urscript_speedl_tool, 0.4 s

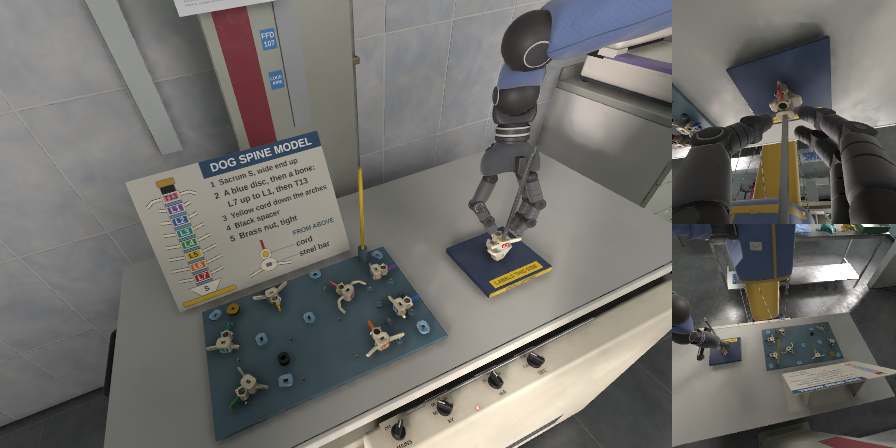R 318 509 530, 1 94 -35, 100 0 4, 30, tips 0 -26 176, 15 27 178, -15 25 178. Base. Camera 616, -6 67 74, 100 9 0

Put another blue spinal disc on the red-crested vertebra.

speedl(in_tool([0.051, 0.000, -0.051, -0.01, 0.36, 0.00]), a=5)
rq_move(200)
set_thumb([0.000, -0.004, 0.000])
set_index([0.000, 0.000, 0.000])
set_middle([0.000, 0.003, 0.000])
set_base([0.000, 0.000, 0.000])
